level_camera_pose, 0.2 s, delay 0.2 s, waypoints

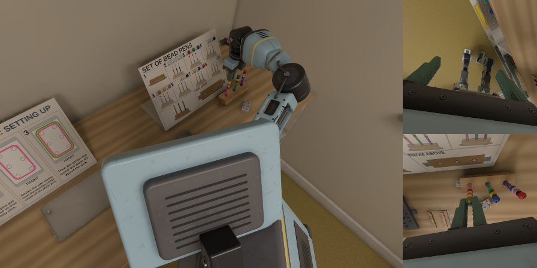R 198 800 835, -1 100 0, 62 0 79, 11. L -126 697 -63, 0 100 0, 5 0 100, 110. Base. Camera 1741, 7 83 55, 100 -8 0
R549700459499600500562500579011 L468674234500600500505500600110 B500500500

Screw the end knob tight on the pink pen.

R549700458499600500561500579021 B499500500
